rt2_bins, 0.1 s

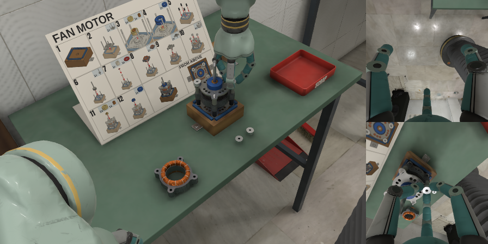R 532 -285 125, 0 1 -100, -92 39 0, 15, tips 0 -16 145, 13 7 145, -14 7 145. L 539 290 231, 0 0 -100, 0 -100 0, 142, tips 0 82 147, 71 -41 147, -71 -41 147. Base. Camera 377 362 676, 29 -63 -72, -93 -35 -7

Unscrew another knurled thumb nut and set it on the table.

0 128 128 128 128 128 122 230 128 126 129 129 129 129 126 129 129 128 128 128 128 128 128 0 128 128 128 128 128 128 128 128 128 128 128 128
